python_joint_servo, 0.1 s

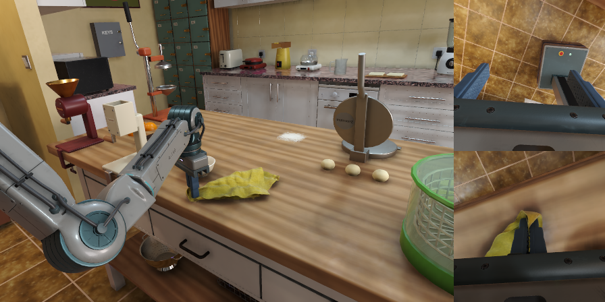R joints 10 33 97 34 -106 -146, 505 -450 18, 0 0 -100, 50 87 0, 2. L joints -19 144 123 129 -47 26, 450 379 336, 0 0 -100, 0 -100 0, 110. Torso joints 858. Camera -95 -826 427, 84 38 -38, 38 -92 -6
right.servo_j([0.183, 0.575, 1.692, 0.592, -1.851, -2.548])
right.gripper.move(0.002)
left.servo_j([-0.335, 2.506, 2.139, 2.260, -0.813, 0.456])
left.gripper.move(0.110)
torso.move(0.858)

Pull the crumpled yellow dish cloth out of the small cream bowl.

right.servo_j([0.183, 0.574, 1.688, 0.592, -1.850, -2.550])
right.gripper.move(0.030)
left.servo_j([-0.335, 2.508, 2.138, 2.262, -0.812, 0.455])
